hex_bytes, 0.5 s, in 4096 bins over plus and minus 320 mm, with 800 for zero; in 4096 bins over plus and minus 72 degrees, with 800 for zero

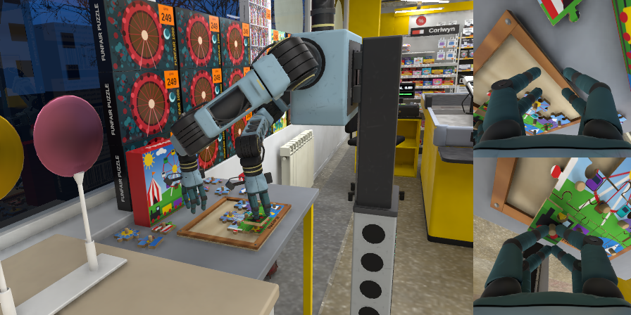R 57 445 1025, 15 99 3, -14 -1 99, 7, tips 19 -11 130, 19 12 131, -19 4 130, -19 -7 130. L -163 454 1127, 8 100 4, -45 0 89, 32, tips 18 24 131, 19 -24 131, -19 -24 131, -19 24 131. Base. Camera 518, -1 25 97, 100 5 0

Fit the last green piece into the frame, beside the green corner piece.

8797728097FF8067E2FFF8008008008008008008008008008008008009A97E081480B81C939B63800800800800800800800800800800800800800800800
